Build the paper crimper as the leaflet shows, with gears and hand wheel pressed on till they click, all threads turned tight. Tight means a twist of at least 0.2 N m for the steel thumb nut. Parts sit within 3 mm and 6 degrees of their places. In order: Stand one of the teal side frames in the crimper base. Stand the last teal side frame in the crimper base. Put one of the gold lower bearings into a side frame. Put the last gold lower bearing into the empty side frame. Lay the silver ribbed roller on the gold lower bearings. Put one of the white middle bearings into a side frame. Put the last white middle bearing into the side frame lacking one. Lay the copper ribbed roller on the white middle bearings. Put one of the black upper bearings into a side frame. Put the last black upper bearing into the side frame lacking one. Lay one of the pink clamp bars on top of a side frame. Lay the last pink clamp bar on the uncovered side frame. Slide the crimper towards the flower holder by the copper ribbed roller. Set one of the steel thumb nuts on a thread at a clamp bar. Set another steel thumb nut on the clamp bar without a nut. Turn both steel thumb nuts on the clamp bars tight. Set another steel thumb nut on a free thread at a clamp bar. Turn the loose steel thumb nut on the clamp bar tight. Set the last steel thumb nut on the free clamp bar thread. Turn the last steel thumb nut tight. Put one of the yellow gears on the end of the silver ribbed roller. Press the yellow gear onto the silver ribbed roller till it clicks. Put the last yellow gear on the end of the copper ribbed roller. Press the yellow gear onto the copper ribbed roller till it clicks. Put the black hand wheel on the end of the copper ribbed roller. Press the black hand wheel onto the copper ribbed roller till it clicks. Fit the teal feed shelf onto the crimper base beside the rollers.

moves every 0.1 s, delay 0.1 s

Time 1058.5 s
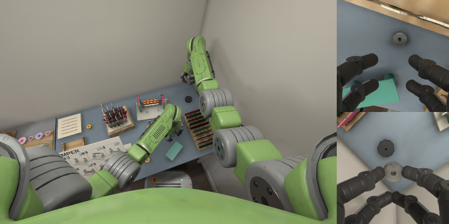C562 R531669395502600508405499531018t518484646i518518646m482504646r482493646e539606313 L505708319503600493586501551036t518526647i518474647m482474647r482526646e460628262 E500562

R499499499 L501518506501511500500
L499514502
L499509499
hold
hold
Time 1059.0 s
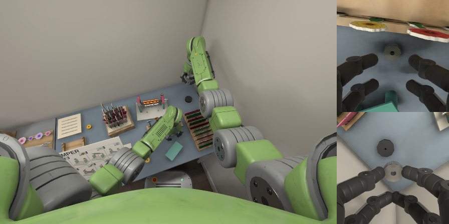C562 R530669395502600508405499531018t518484646i518518646m482504646r482493646e539606313 L505715321503600493591500542036t518526647i518474647m482474647r482526646e462629264 E500562

hold
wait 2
L499500500
hold
hold
L499506498501502500500
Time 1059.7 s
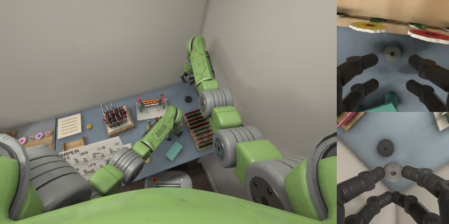C562 R530669395502600508405499531018t518484646i518518646m482504646r482493646e539605313 L505715321503600493591500542036t518526647i518474647m482474647r482526646e462629264 E500562

L499513497501503500500
L499515497
L500511499
L500506499
hold
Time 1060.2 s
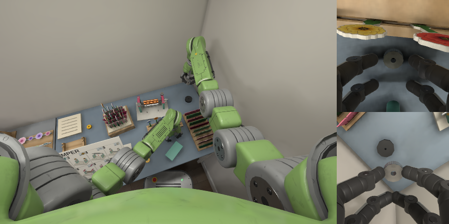C562 R530669395502600508405499531018t518484646i518518646m482504646r482493646e539605313 L505721320502600494592500540036t518526647i518474647m482474647r482526646e462630265 E500562

hold
Lt500497500i500503500m500503500r500497500
Lt500494500i500505500m500505500r500495500
Lm500505500
Lt500494500i500505500m500505500r500495500
Lt500494500i500505500m500505500r500495500
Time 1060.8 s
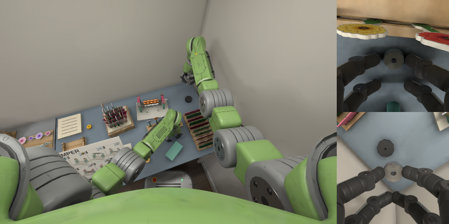C562 R530669395502600508405499531018t518484646i518518646m482504646r482493646e539605313 L505721320502600494592500540028t518521647i518477647m482478647r482522646e462630265 E500562

Lt500494500i500505500m500505500r500495500
Lt500494500i500505500m500505500r500495500
Lt500500499i500500499m500505500r500495500
Li500500499m500505500r500495500
Lm500505500r500495500
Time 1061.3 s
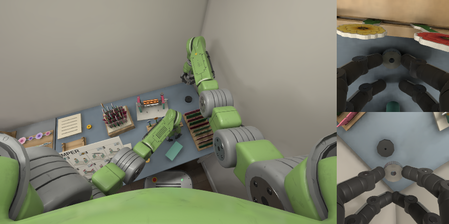C562 R530669395502600508405499531018t518484646i518518646m482504646r482493646e539605313 L505721320503600494592500540021t518517647i518480647m482485647r482514647e462630265 E500562

Lm500505500r500495500
Lm500505500r500495500
Lm500505500r500495500
Lm500506500r500495500
Lt500498499i500503499m500503498r500497498
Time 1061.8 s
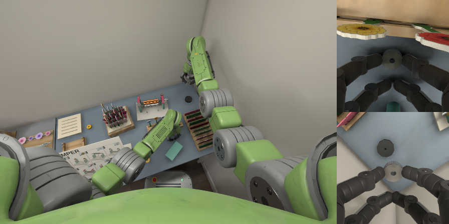C562 R530669395502600508405499531018t518484646i518518646m482504646r482493646e539605313 L505721320503600494592500540022t518518646i518480646m482492647r482508647e462631264 E500562

Lt500494498i500509498m500508496r500492496
Lt500490497i500514495m500513493r500487493
Li500514495m500513493
Lt500490496i500514495m500513493r500487493
Lr500487494
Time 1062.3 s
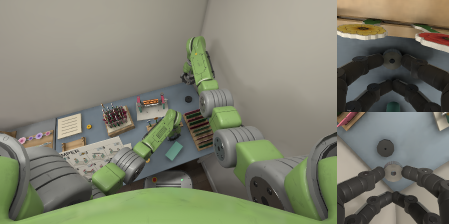C562 R530669395502600508405499531018t518484646i518518646m482504646r482493646e539605313 L505721320503600494592500540018t518516646i518482646m482494646r482506646e462631264 E500562

Lm500513494
Lt500491497
hold
R499499498500499500500 L500498499
R497500497500493500500 L500490499
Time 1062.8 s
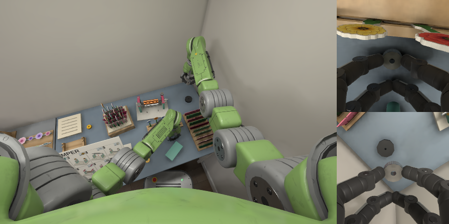C562 R530669395502600508405499531018t518484646i518518646m482504646r482493646e539605313 L505721320503600494592500540018t518516646i518482646m482494646r482506645e462631265 E500562

R493502494501485501500 L499481499
R487506490503473502500 L499472495500496500500
R481509486504463502500 L498464491500491500500
R479509483505456501500 L493455487500481501500
R478509483506453501500 L485450487500471501500e486486481
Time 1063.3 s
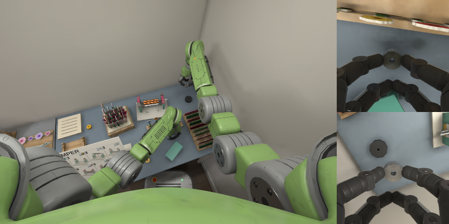C562 R524672391495599511401497486018t518484646i518518646m482504646r482493646e538612306 L504707318503600495588500548018t518516646i518482646m482494646r482506645e458627258 E500562

R478509483506451500500t500509497i500485494 L475451497499462501500
R478508484506451498500 L468455511499456502500
R479508485505451496500 L464463523499452503500
R479509486504451495500 L462470532499451503500
R479508487504451495500 L462477537499451502500
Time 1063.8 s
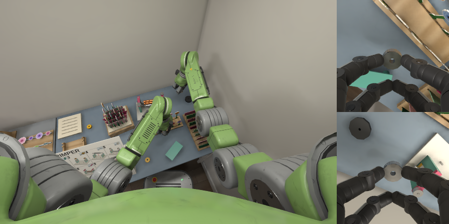C562 R512677383488598513449505414018t518483646i518518646m482504646r482493646e536617299 L490684323504600498531501595018t518516646i518482646m482494646r482506645e454622256 E500562

R479507486503451494500e490494499 L463481540499451502500
R478506487501451494500 L464486540500452503500
R476506487500451494500 L466489541500452503500
R476507487499451494500 L467493541500452503500
R475508488498452494500 L468495542501452502500
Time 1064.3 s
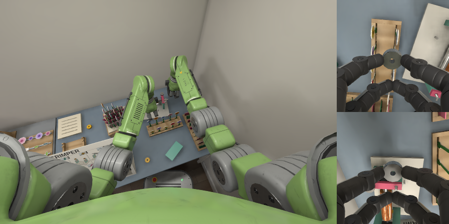C562 R502681377489599506528508404018t518483646i518518646m482504646r482493646e531614299 L472677342502600499453502588018t518516646i518482646m482494646r482506645e454621268 E500562

R476507490497455496500 L469498541502452502500
R477506491496459497500 L470501540502452502500
R481504493497465498500 L472504538502452502500
R486503494498472499500 L475506537503452502500e494492533
R492504495498482500500t500510496i500486495 L477508535504452501500
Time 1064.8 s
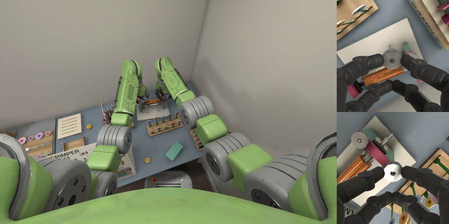C562 R489685371498600494590500456018t518483646i518518646m482504646r482493646e521605305 L455677366499600501401499511018t518516646i518482646m482494646r482506645e451619289 E500562

R497503497499490501500 L479509533504453501500
R500501498500496501500 L482511528504456501500
L486512524504461501500
L490511517503468500500
L494508512503474500500
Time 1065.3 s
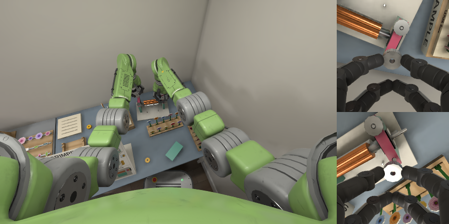C562 R487686371498600492595500469018t518484646i518518646m482504646r482493646e520604306 L445683381495600503419498442018t518516646i518482646m482494646r482506645e449616301 E500562

R501499498500500500500 L497507506503483500500
L499506502502491500500
L501503499501496500500
hold
hold
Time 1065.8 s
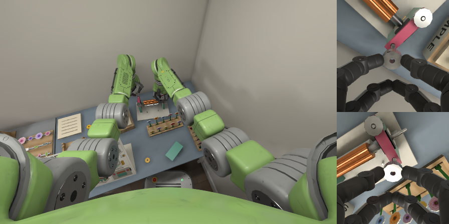C562 R487686371498600492595500469018t518484646i518518646m482504646r482493646e520604307 L443687385494600505439500421018t518516646i518482646m482494646r482506645e448615304 E500562

hold
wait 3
R502498498 L502498497
hold
L501499498
hold
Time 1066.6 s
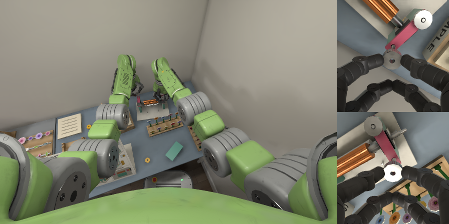C562 R488686371498600492595500469018t518484646i518518646m482504646r482493646e520604306 L443686385494600505439500421018t518516646i518482646m482494646r482506645e448616304 E500562

hold
R502505498 L501505498499503500500
R502511497501499501500 L501511498499505500500
R502513497502499502500 L501513498499504500500
R502511497 L501510498500503501500
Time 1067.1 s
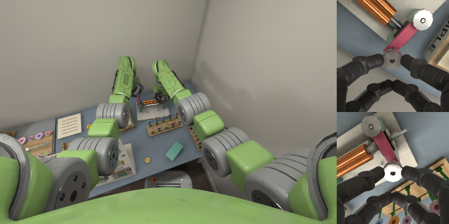C562 R488690370497600493595501470018t518484646i518518646m482504646r482493646e520606306 L443690384494600504435499424018t518516646i518482646m482494646r482506645e448616305 E500562

R502508498 L501507498
R501506498 L501505498
R501506498i500487496 L501505499
R501505498 L501505499
hold
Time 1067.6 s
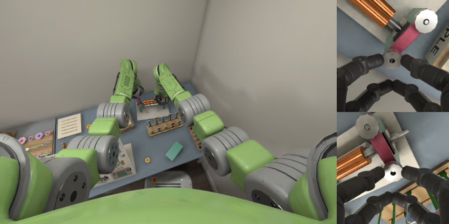C562 R488694370496600494595502470018t518484646i518518646m482504646r482493646e520607306 L443695384493600504434499425018t518516646i518482646m482494646r482506645e448616306 E500562

hold
L500500498t500490496i500513496
hold
hold
L500501498
L500502498500499500500
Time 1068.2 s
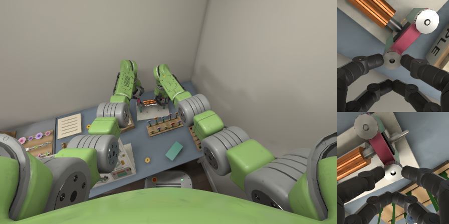C562 R488695370496600494595502470018t518484646i518518646m482504646r482493646e520607307 L443695385494600504434499425018t518516646i518482646m482494646r482506645e448616306 E500562

L500502498
hold
L500502498500500500500
hold
hold
R501501499
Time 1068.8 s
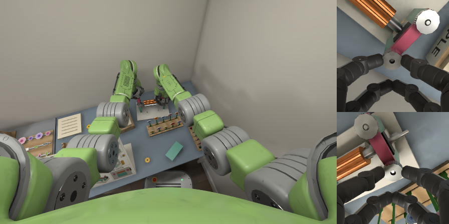C562 R488695370496600494595502470018t518484646i518518646m482504646r482493646e520607307 L443695385494600504434499425018t518516646i518482646m482494646r482506645e448616306 E500562

R500502499
hold
hold
R501499498
hold
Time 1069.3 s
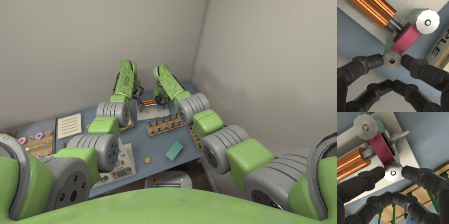C562 R488695371496600494595502470018t518484646i518518646m482504646r482493646e520607307 L443695385494600504434499425018t518516646i518482646m482494646r482506645e448616306 E500562

hold
R501495498
R501491498
R500489499
R500489498
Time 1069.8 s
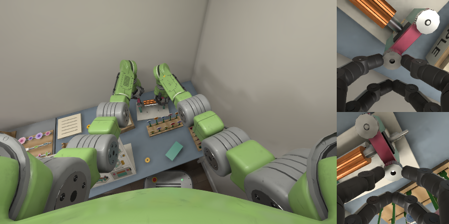C562 R488693370496600494595502470018t518484646i518518646m482504646r482493646e520607306 L443695385494600504434499425018t518516646i518482646m482494646r482506645e448616306 E500562

R501490499500499500500
R501491499
hold
hold
hold
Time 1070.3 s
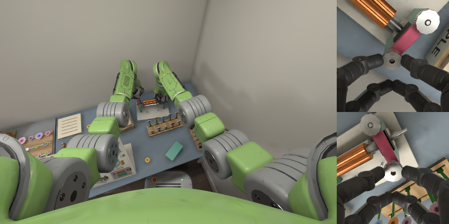C562 R488690370496600494596502471018t518484646i518518646m482504646r482493646e521607306 L443695385494600504434499425018t518516646i518482646m482494646r482506645e448616306 E500562

hold
hold
hold
R500499500
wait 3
R501500498 L500499499500500500500
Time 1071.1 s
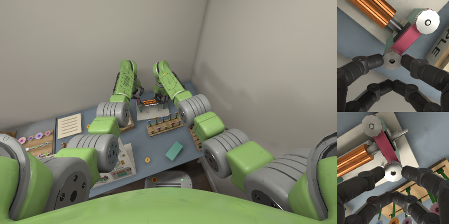C562 R488690371496600494596502471018t518484646i518518646m482504646r482493646e520607306 L443695385494600504434499425018t518516646i518482646m482494646r482506645e448616306 E500562

hold
hold
hold
R501497499 L501499499
hold
L500499499
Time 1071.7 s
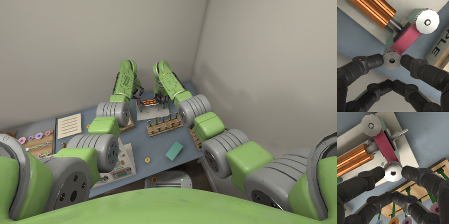C562 R488690370496600494596502471018t518484646i518518646m482504646r482493646e520607306 L443695385495600504434499425018t518516646i518482646m482494646r482506645e448616306 E500562

Rm500487493 Lm500512494r500488494
R501497498m500488493r500512493 L501499499m500511494r500489494
Ri500486495
Rr500511493
Rm500489494r500511494
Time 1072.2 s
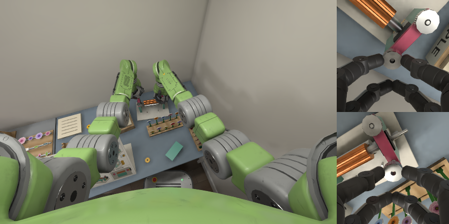C562 R488689370497600494596502471018t518484646i518518646m482504645r482493645e521607305 L443695385494600504434499425018t518516646i518482646m482494645r482506645e448616306 E500562

Lm500510494r500490494
L500500498t500494498i500507498m500504497r500496497
R501499499m500489494 L500502498t500499500i500501500m500497500r500503500
Rm500488494r500512494 L500503498t500501500i500499500m500496501r500504501
Lt500502500i500499500m500495501r500505501
Lt500502500i500498500
Rr500513494 L501500499t500503500i500498500m500497500r500503500
Rm500489494 Lt500507500i500492500m500489500r500511500
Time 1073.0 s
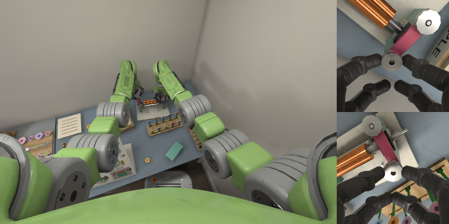C562 R488689370496600494596502471018t518484646i518518646m482504645r482493645e521607305 L443696384494600504434499425023t518518646i518479646m482489646r482511645e448616306 E500562

Ri501486495m500487494 Lt500506500i500493500m500487501r500513501
Lt500503500i500496500
Li500501500
Li500503500
hold
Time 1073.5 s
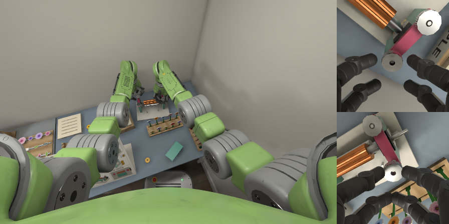C562 R488689370496600494596502471018t518484646i518518646m482504645r482493645e521607305 L443696385494600504434499425034t518524646i518474646m482476646r482523646e448616306 E500562

L500496498
L500491498
L501490498
L501494498
hold
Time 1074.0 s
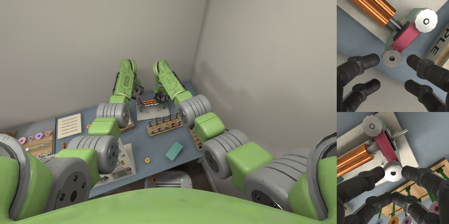C562 R488689370496600494596502471018t518484646i518518646m482504645r482493645e521607305 L443693384494600504434499425032t518524646i518476646m482476647r482524646e448616305 E500562

hold
hold
L501499499499500499500t500498500i500502500m500502500r500498500
L501498499499500498500t500493500i500507500m500508500r500493500
L501498498498500498500t500494500i500505500m500505500r500495500
L500498498498500497500t500496499i500506499m500506499r500494499
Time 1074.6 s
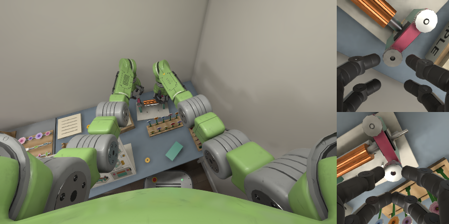C562 R488689370496600494596502471018t518484646i518518646m482504645r482493645e521607305 L443693384496600503434500425024t518520646i518479646m482480647r482520646e447615307 E500562

L500498499498500497500t500499500i500501500m500502500r500499500
Lt500496500i500504500m500505500r500496500
L501499499499500499500
L501499498500500499500t500496500i500504500r500496500
Lt500499499i500502499m500502499r500499499
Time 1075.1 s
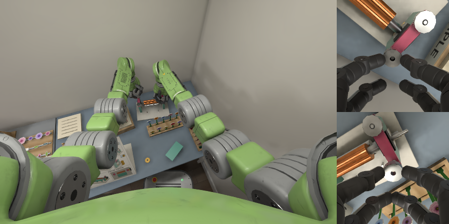C562 R488689370497600494596502471018t518484646i518518646m482504645r482493645e521607305 L443693385500600500434500425015t518515646i518484646m482486646r482515646e446613309 E500562

Lt500495498i500508497m500508497r500492497
Lt500493498i500510497m500510497r500491497
L501500499t500493498i500510497m500509497r500491497
L501501498500502500500i500510496m500507497r500494498
L502501499500513500500t500494497i500511495m500506497r500494497
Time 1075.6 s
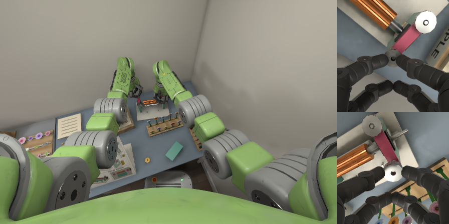C562 R488689370496600494596502471018t518484646i518518646m482504645r482493645e520607305 L443693385500600500434500425008t519511645i518487646m482494644r482507644e446613309 E500562

L504501500500526500500i500512495
L506501501500540501500i500511496r500495498
L508501501500550501500i500512495r500494498
L509501499500556500500
L509501498500557500500
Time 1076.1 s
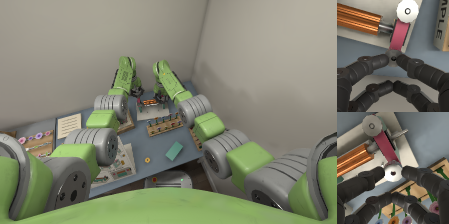C562 R488689370496600494596502471018t518484646i518518646m482504645r482493645e521607305 L446693386500600500402500479008t519511645i518488645m482494643r482507643e448610311 E500562

L509501496500557500500
L508501495500557500500
L507501493501557500500e503497498
L506501492501557500500
L505502491500557500500
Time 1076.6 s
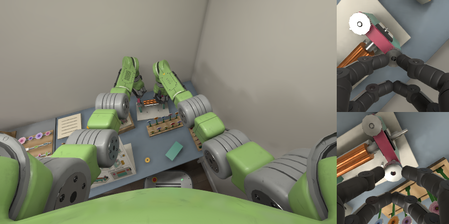C562 R488689370496600494596502471018t518484646i518518646m482504645r482493645e520607306 L449693385500600500425500566008t519511645i518487645m482494643r482507643e449609311 E500562

L503502490500557500500
L502502490500557500500
L500502490500557500500e500507491
L498501490500557500500
L497501491500555499500
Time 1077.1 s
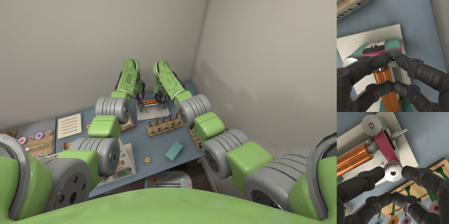C562 R488689371496600494596502471018t518484646i518518646m482504645r482493645e520607306 L451693381499600500527500596008t519511645i518487645m482494643r482507643e450610305 E500562

L497500493500546499500
L498498495500533500500
L500496498500507500500
L503495501500481500500
L505495504500459500500
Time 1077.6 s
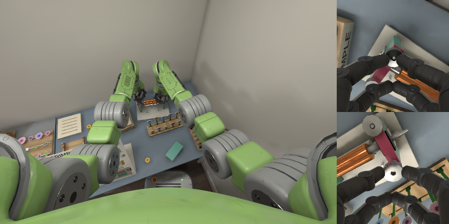C562 R488689370497600494596501471018t518484646i518518646m482504645r482493645e521607305 L450693378500600499570500571008t519512645i518488645m482494643r482507643e450610303 E500562

L505495506501446500500
L504495507501441500500t500493497m500506497
Ri501486495 L502497507500441500500t500494498i500510496
Ri501486495 L499500507500441500500t500506503i500493504m500493503r500506503
Ri501486495 L497500507500442500500
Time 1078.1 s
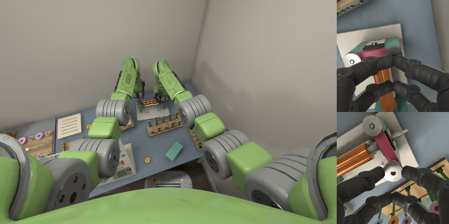C562 R488689370496600494596502471018t518484646i518518646m482504645r482493645e521607305 L451692382500600500490500600000t519507643i518494643m482494643r482507643e450611307 E500562

Ri501486495 L498499504500463500500
Ri501486495 L499499500500486500500r500503501
Ri501486495
Ri501486495 Li500499500
Ri501486495 L501498498500499500500
